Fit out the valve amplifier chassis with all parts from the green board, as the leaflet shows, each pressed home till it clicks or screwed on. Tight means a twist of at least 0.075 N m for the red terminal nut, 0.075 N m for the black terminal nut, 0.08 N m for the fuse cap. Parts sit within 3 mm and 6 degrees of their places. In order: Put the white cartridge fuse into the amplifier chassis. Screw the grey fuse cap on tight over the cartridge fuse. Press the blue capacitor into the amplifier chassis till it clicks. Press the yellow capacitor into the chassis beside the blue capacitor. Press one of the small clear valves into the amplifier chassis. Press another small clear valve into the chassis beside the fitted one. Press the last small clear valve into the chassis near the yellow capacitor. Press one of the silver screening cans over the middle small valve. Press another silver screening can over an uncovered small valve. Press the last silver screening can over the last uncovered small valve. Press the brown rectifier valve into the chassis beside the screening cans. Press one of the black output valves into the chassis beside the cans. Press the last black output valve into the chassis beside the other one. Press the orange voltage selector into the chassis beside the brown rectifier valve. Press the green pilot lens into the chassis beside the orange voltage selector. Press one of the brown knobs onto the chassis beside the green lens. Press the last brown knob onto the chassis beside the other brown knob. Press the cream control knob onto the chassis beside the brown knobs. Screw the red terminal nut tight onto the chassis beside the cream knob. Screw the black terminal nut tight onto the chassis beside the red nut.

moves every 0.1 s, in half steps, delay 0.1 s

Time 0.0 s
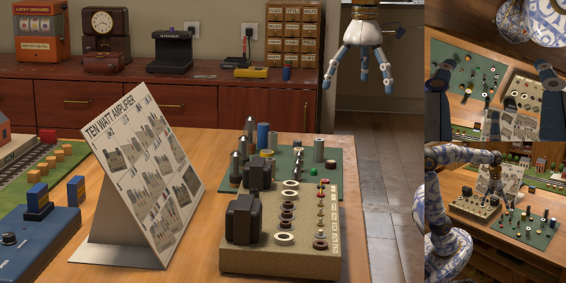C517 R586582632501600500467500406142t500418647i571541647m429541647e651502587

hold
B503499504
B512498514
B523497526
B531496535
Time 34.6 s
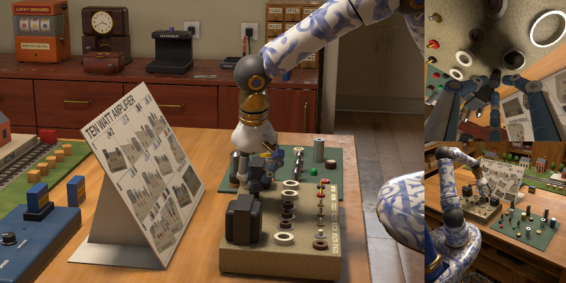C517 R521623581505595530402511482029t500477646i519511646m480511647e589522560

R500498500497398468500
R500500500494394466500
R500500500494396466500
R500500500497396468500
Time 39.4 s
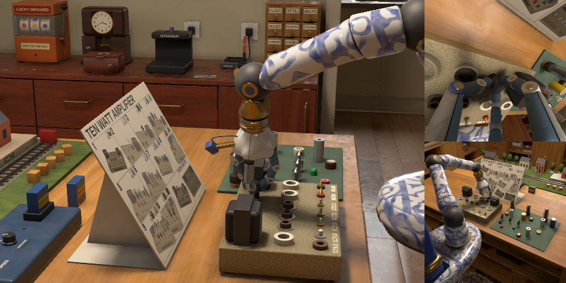C517 R522627583505595530528470591017t500485644i516509647m487510647e590536538

hold
R500500500500500500500
Rt500507497i484492491m517484487
hold
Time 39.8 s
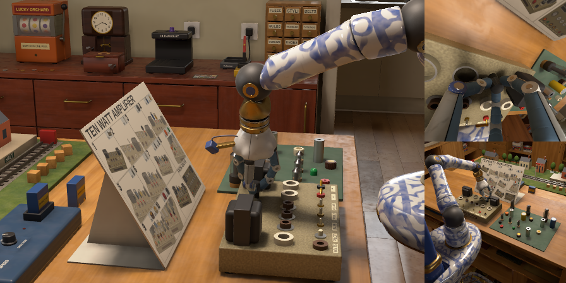C517 R522627583504595530529470591017t500485644i516509647m487509647e590536538

hold
R500500500500500500500
hold
hold
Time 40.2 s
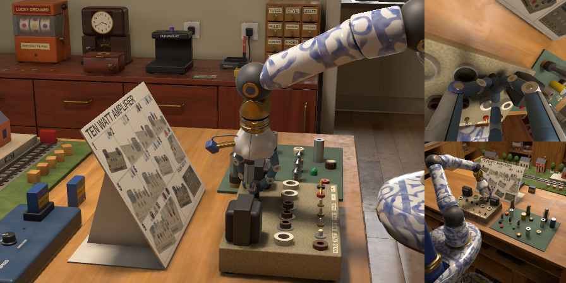C517 R522627583504595529529471591017t500485644i516509647m487509647e590536538

hold
Rt500507498m517487488
Rt500503499i492496496m508493495
Rt500500499i501500500m500499500
Rt500499500m499500500
Rt500498500i501501500m499500500
Rt500497500i501501499m498500499
Rt500496500i502501499m497501499
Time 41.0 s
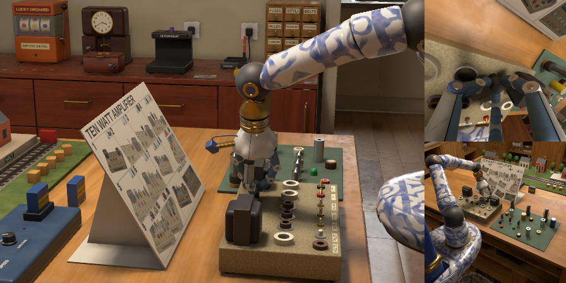C517 R522627583504595530529470591021t500483644i518510648m485510647e590536538

hold
Rt500499501i503502500m497502500
R500496500500498498500t500499501i502501500m497501500
R500488498501492498500t500499502i501501500
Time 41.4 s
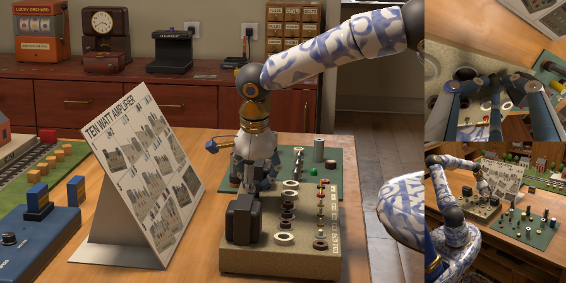C517 R522627583504595530529470591028t500480645i520511647m481512647e590536538

R499484496501482496500t500498501m499500500
R499486494500472492500i499500500
R499490496498452484500
R500492498497428476500
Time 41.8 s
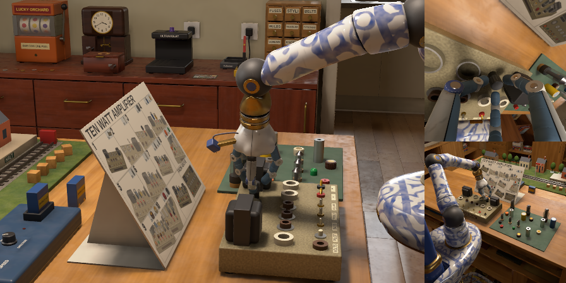C517 R522625582504595531516469594030t500478646i521512647m480512647e591534539

R500494500496414472500
R500496500495410470500
R500498500497408470500t500499501
R498498500498408472500e496482528
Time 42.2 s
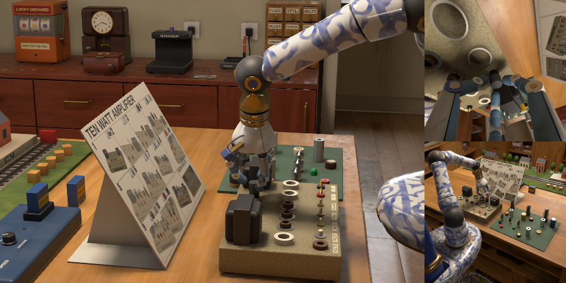C517 R522623582505595530446477581030t500478646i520512647m480512647e590527548

R500500500496410472500
R500502500495410470500
R500502502495410470500t500499500i502501500m499501500
R500502502496410472500
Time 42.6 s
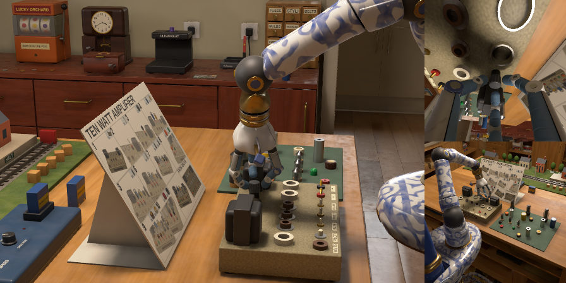C517 R522624582505595531407493535030t500477647i520512647m480512647e590524553

R500506502497424476500
R501512504498446482500t500502500i499499500m500499500
R501516504499464488500t500506500i495497500m504497500
R501514506498472492500
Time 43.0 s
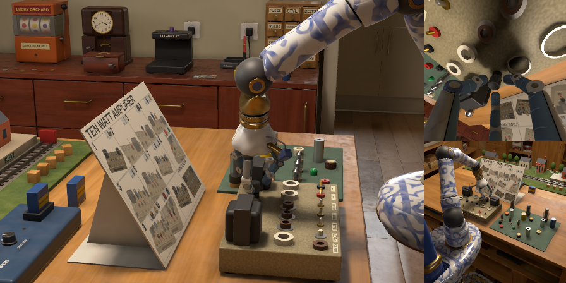C517 R522626582505595531403512477031t500477647i521512647m479512647e588523559

R501510504499480494500t500506500i495497500m504498500
R500504502t500506500i495497500m505497500
Rt500500499i495497500
Rt500504498i496498498m503498498
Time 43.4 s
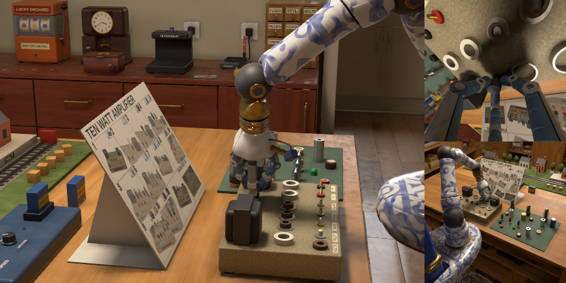C517 R522627583505595530407515466021t500482648i516509647m483510647e587523560

Rt500510495i490494494m509495494
R500500502502524508500t500515493i485491490m515492491e503506485
R500500500503562520500t500515493i484491490m516491491
R500500500504588528500
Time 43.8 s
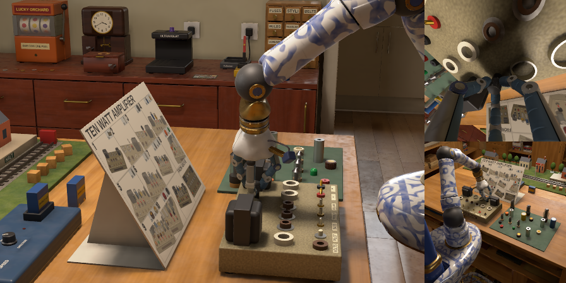C517 R522628583505595530401509487018t500484646i514508646m485510646e587524557

R500500500505594530500m515489492
R500498500505594530500m514488491
R500498500503594530500e506518464
R498500500503592532500
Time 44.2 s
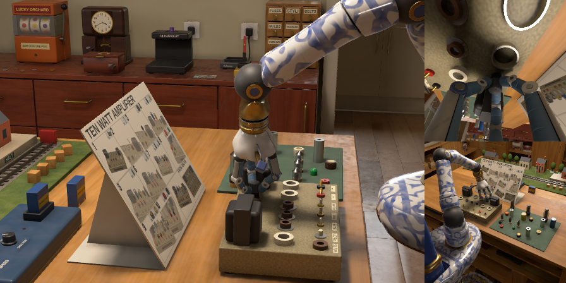C517 R522628583505595530418487555017t500485646i515508646m486511647e588527550

R500500500505592532500
R500498500505594530500t500511495i483493491m514486490
R498498500505596530500
R499500502505594532500i482492490m514485490
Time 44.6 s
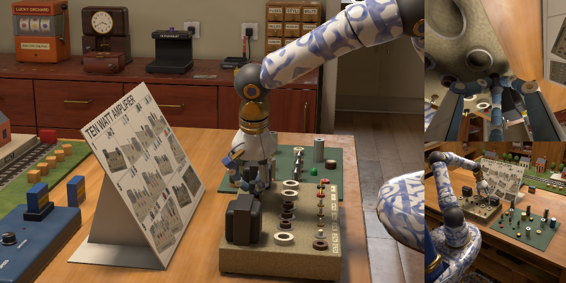C517 R522627583506595530477472593017t500486645i515509647m486511647e589532543

R500500502505592532500e507532461
R500500502505568523500
R500500502502530510500
Rt500508497i483494491m511486492
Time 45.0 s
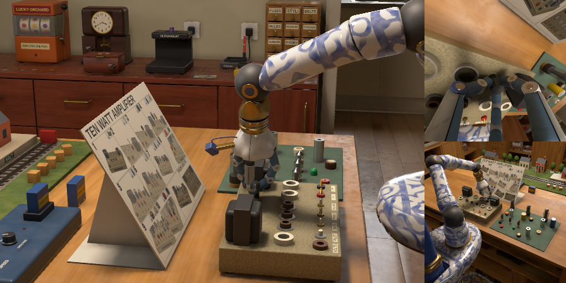C517 R522627583505595530528470591017t500486645i515509647m486511646e590537538

Rt500507498i484495492m509487493
Rt500508497i484494491m511489492
Rt500504499i492497497m505494497
Rt500500499i501500500m500501500
Ri501500500m500501500
Rt500499500i502500500m499501500
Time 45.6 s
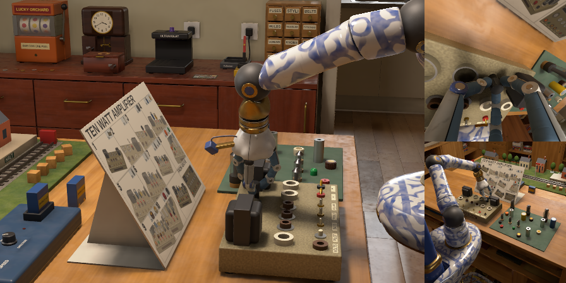C517 R522627583505595530528470591021t500484645i517510648m484512646e590537538

Rt500498500i502501499m498501500
Rt500497500i503502499m497501500
Rt500496500
Ri502501500
hold
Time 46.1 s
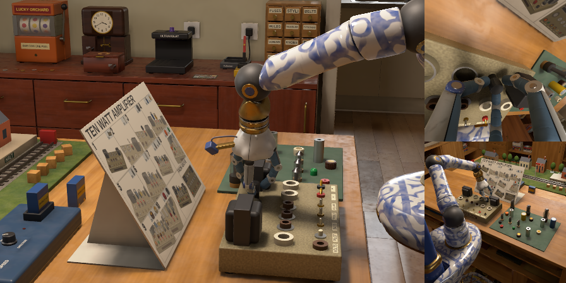C517 R522628583505595530528470591027t500480645i520511647m482513646e590537538

Rt500499501m499499500
R500494498500498500500t500499501
R501486496501494498500t500499501
R501484494501486496500t500499500
R499486494498474492500
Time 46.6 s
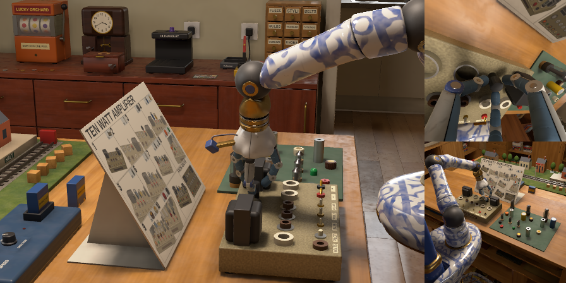C517 R522626582505595531524469592029t500478647i520511647m481512647e590536538

R499488496496452484500
R500492500497428476500
R500494500498414472500
R500496498498408472500
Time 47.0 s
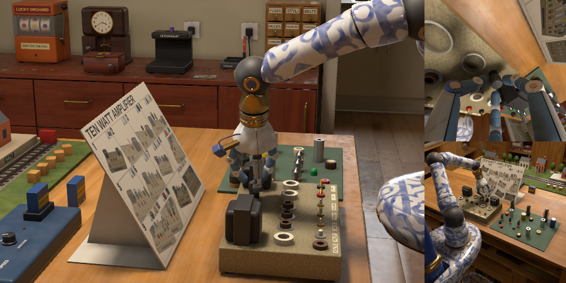C517 R522624582505595531471472592029t500477646i520511647m481512647e591530544

R500498500496408472500
R500498500495408470500e495480530
R500500500495408470500
R500502500497410470500t500499500i500501500m499500500
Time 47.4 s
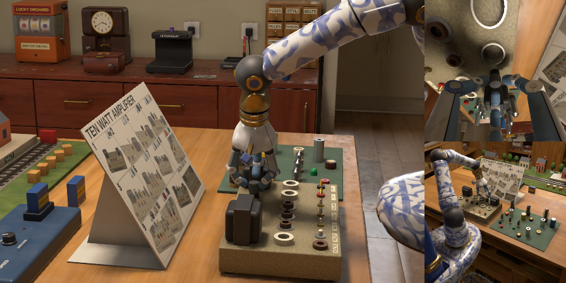C517 R521623581504595531420485558029t500477646i520511647m481512647e590526549

R500502502497410470500t500498500i501501500m498501500
R500502502495408470500
R500506502497424476500
R501512504498446484500i499500500m500499500
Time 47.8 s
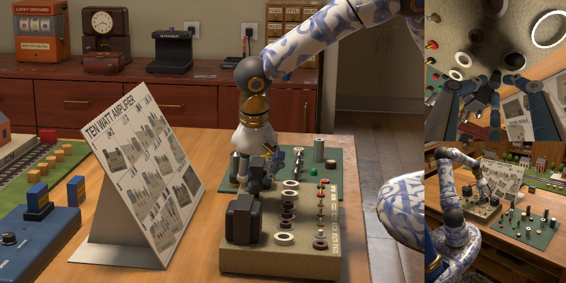C517 R522624582505595531401508489033t500475646i521512647m479512647e589523557

R501516506497464488500t500505500i495497500m504497500
R501514506498472490500
R499510504499480494500i495497500m504498500
Rt500505500i495497500m505498500
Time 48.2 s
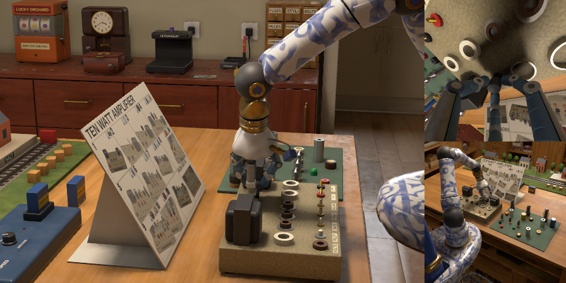C517 R522627583505595530406515468024t500480646i517510647m482510647e587523559

Ri495497500m505498500
Rt500499500i500500499m505497500
Rt500504498i494496496m505497497
R500500502502524508500t500509495i488493493m511493493
R502500500503562520500t500510495i487492493e504512472
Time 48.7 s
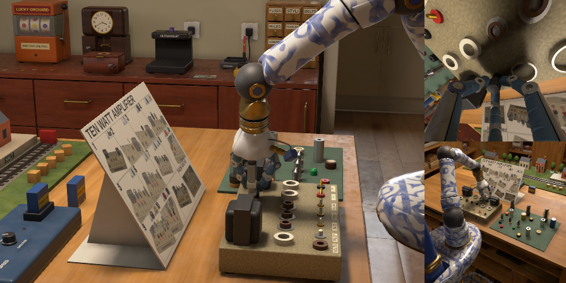C517 R521627583504595530406514468020t500481647i515509647m485509647e587523559

R502500500504588526500t500510496i487493494m511492494
R502500500505594530500t500510496i485493493m512490493
R500498500505594530500t500511495i483493491m513487491
R500500500503594530500t500511495i481494491m513486491
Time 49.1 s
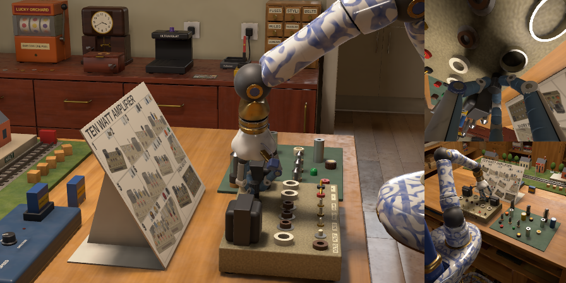C517 R522627583505595531405495531018t500483646i516505646m487512646e588526552

R500500498503594530500i480496490m511484490
R500498498505594532500i480498491m510483491e507524459
R502498500506576525500i481501492m509480490
R502498500500500500500i481504492m507477490
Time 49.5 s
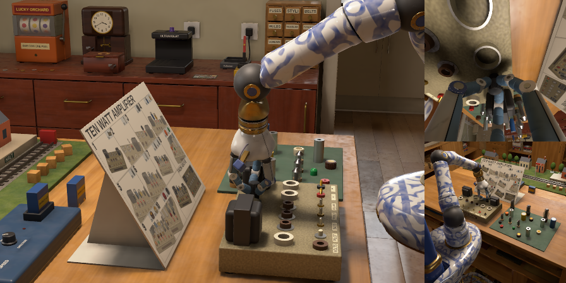C517 R521628583504595530449476583017t500484645i514501645m490516646e589531545

R502498501i482506493m506474490
Ri482507494
hold
hold
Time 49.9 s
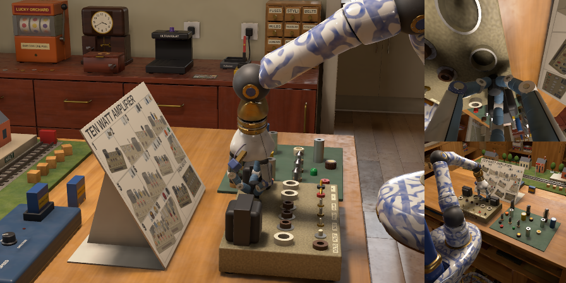C517 R521628582505595530443478579016t500484645i512502645m488515646e588530547

R502498501500500500500
hold
hold
hold
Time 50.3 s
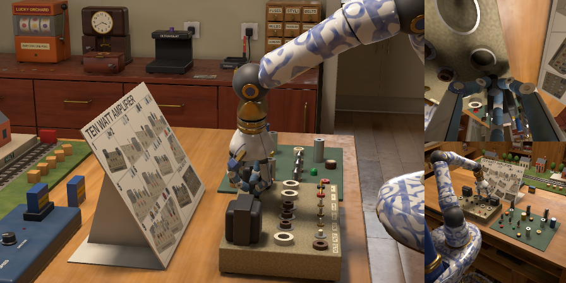C517 R521628583505596529443478579016t500483646i510507645m488514646e588530547

Rt501511495i486502494
Rt500506497i493500497m506487495
Rt500501500i499500500m501499500
Rt500499500i501500500m499500500
Rt500499500i501501500m498500500
Rt500498500m497499500
Rt500497500i501502500m497500500
R500500500t500496500i502503500m495500500
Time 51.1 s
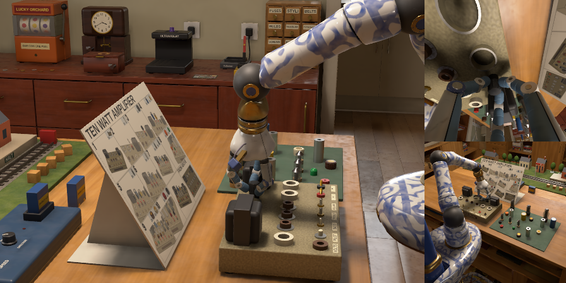C517 R521628583505595530443478579021t500481646i513507646m487517647e588530547

Rt500498500i502503499
Rt500501500i501501500m494500500
Rm494500500
R505494503500498500500
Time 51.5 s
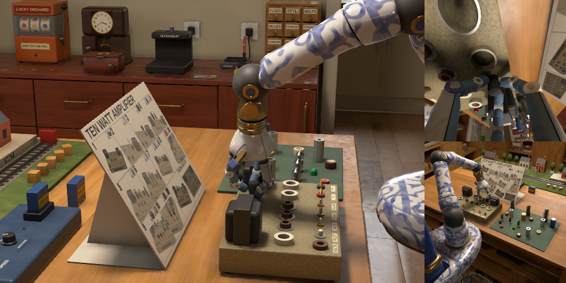C517 R521628582505595530443478579024t500479646i515510646m485517646e588530546

R509486502501494498500m494500501
R511480502501486496500m493501501
R506480499500474492500
R502474501500474492500i499499499
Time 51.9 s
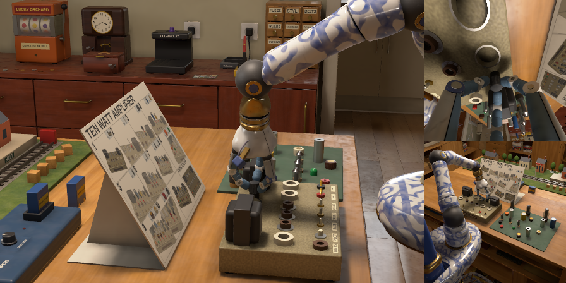C517 R522625582505595531437479575025t500480646i516510647m483515646e590528547

R502456508499484496500
R508444525t500495500i506503499m497501500
R517444554496498499500t500491500i511505500m495500500
R522458579494500499500t500491500i510505501m496499500
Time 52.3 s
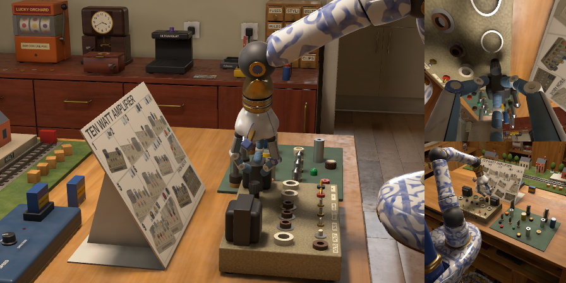C517 R524614588504595530429482568035t500475646i520512645m477517646e594521554

R528478596494500499500m497499500
R531494600494500499500t500498501i503502501
R530500602494500501500m499499500e500482545
R530500602494498501500
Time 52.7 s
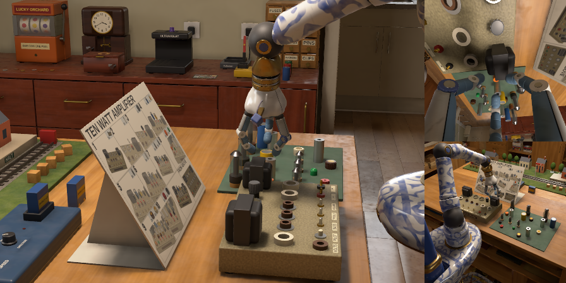C517 R530612609503597524429485569044t500470647i526515647m474516646e596515565

R527500600494498499500
R526500603494500499500
R522500604494500501500
R520500602494498501500
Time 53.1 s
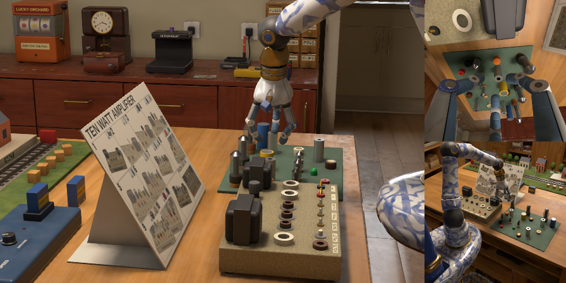C517 R536612631503598519429489569044t500470647i526515647m474515647e594513577

R516500603494498501500
R511500602494500501500
R509500603494500501500
R506500605494498501500e460526558
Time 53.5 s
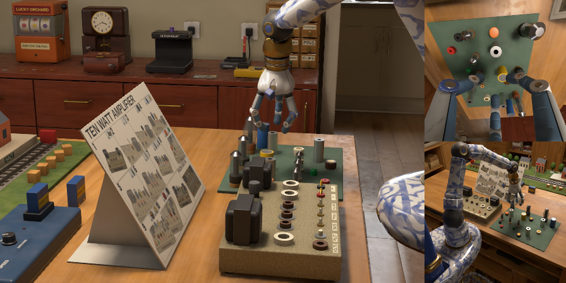C517 R539612650502599514428492569044t500470647i526515647m474515647e589515586

R502500606494498501500
R498500605494500501500
R496500606494500501500
R493502604495498503500
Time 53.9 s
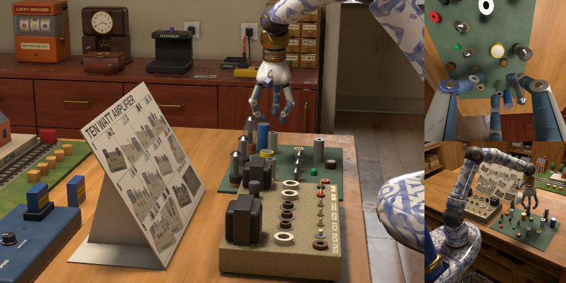C517 R539612676502600508428496569044t500470647i526515647m474515647e579524605

R491500605495498503500
R491502605495500503500
R489506603495500503500
R489516595495498503500
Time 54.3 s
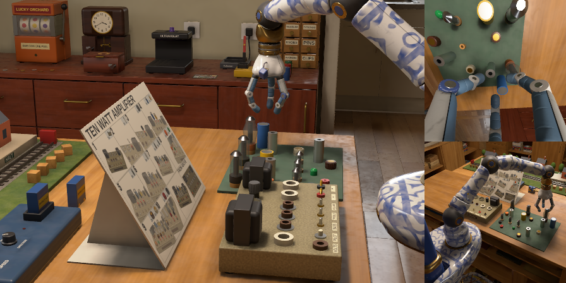C517 R537613698501600503427499569044t500470647i526515647m474515647e575537626

R492536580
R495544557499500502500
R496538526
R498526509
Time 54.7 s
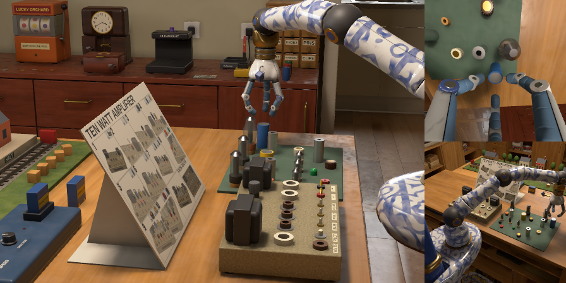C517 R537621711500600500427500568044t500470647i526515647m474515647e575550639

R498512500
hold
hold
hold
hold
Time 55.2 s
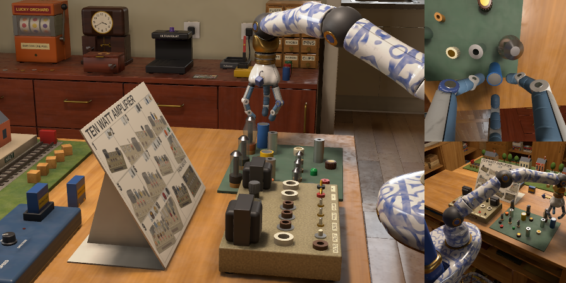C517 R536623711500600501427499568044t500470647i526515647m474515647e575551639

R500500500
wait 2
R500516500
R502532501
R502536501
R502530501
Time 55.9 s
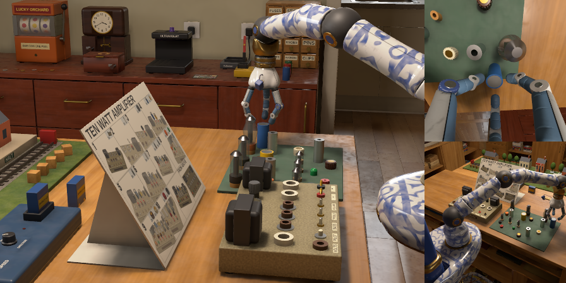C517 R536626711500600500427499568044t500470647i526515647m474515647e575552639

R502522500
R500518500t500504500i498498500m502499500
R500510500t500506500i496497500m504498500
R500504500t500506500i496497500
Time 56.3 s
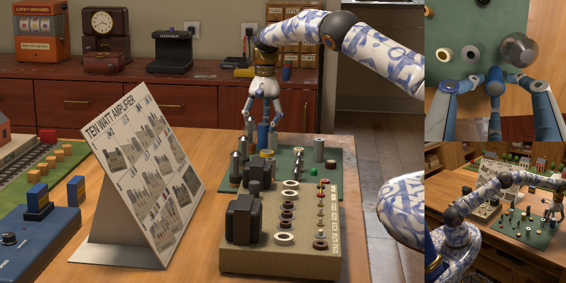C517 R537632711500600500427499568042t500472647i525515647m475515646e574553640

Rt500506500i496497500m504498500
Rt500506500i496498500m504497500
R500500500t500501500i495498500m504497500
Rt500502499i499499499m500499500
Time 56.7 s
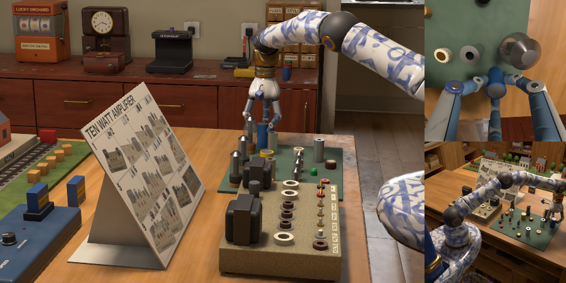C517 R537632711500600500427499568032t500478648i521513647m479513647e574553640

Rt500512495i487492494m512493494
Rt500522489i477486486m523487486
Rt500527485i469482479m531483479
Ri469481479m530483480
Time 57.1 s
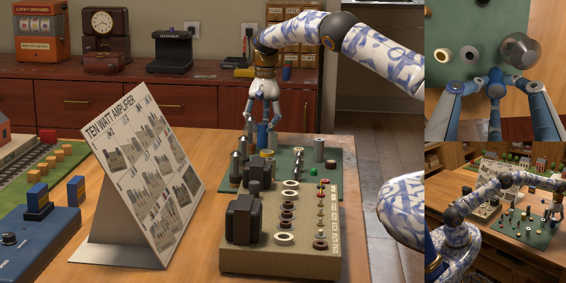C517 R537632711500600500427499568028t500480646i520512646m480512646e574553640

R500494500
R502470500t500525487m529483481e499494494
R502442500
R501416494
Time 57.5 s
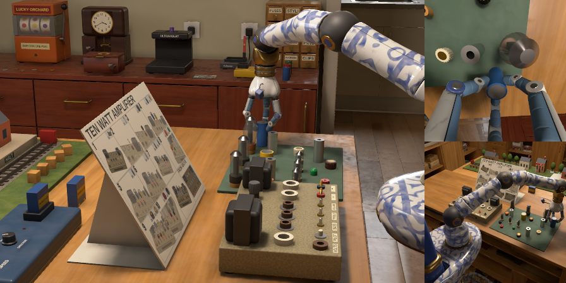C517 R537628711500600501427499568028t500480646i520512646m480512646e574552639

R503402485
R504412456
R508432428
R509462406
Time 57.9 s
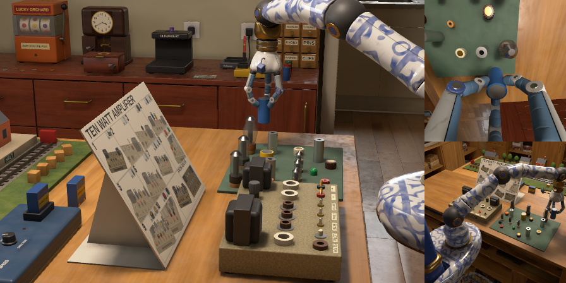C517 R537610705499600501427499568028t500480646i520512646m480512646e577539630

R511486395
R511500389
R511502389e521444413
R512502391e526452418
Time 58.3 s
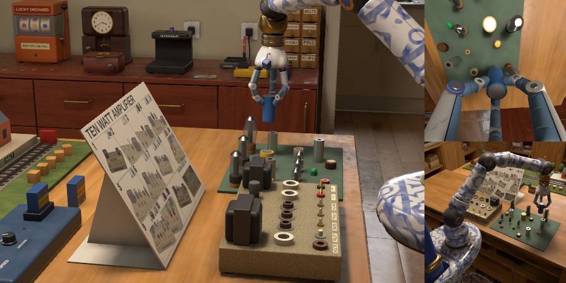C517 R539607682499600501427498568028t500480646i520512646m480512646e581524610

R512502391
R514502390
R512502391
R511502389
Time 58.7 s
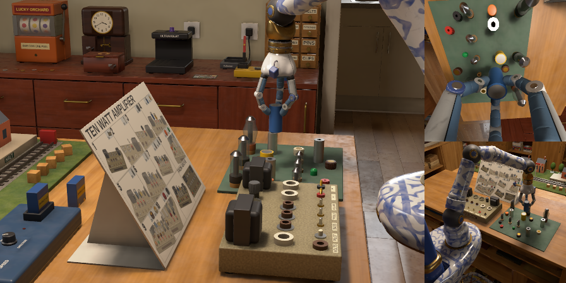C517 R542607659499600501427498568028t500480646i520512646m480512646e590514596

R510502391
R512502391498500500500
R512502391
R510502391
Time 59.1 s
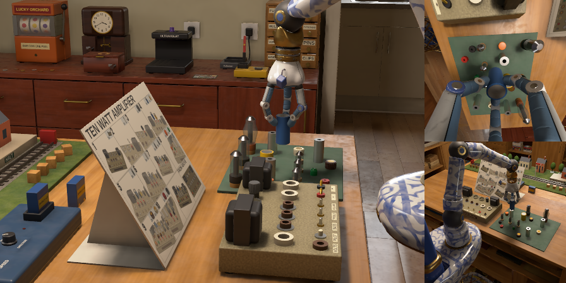C517 R544608635498600501427498568028t500480646i520512646m480512646e604508588

R507502390t500524487i470480479m530484481
R505502390
R501502391e531492485
R494500393500500500500e518496479
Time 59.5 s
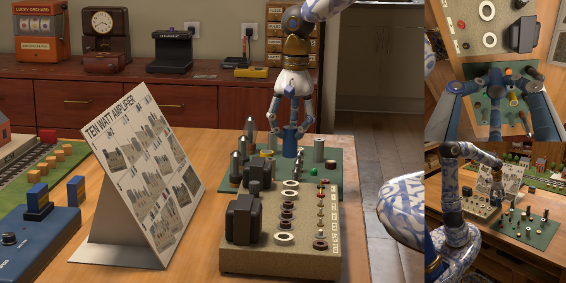C517 R545608614499600502427498568028t500480646i520512646m481512645e612505586

R485500393
R478502394
R470502396
R459502401
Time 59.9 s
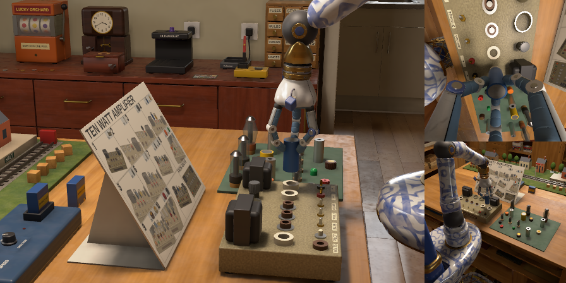C517 R541609588499600503427497568028t500480646i520512646m481512645e612506578

R447500405
R438502412
R433504415499500502500
R434510421
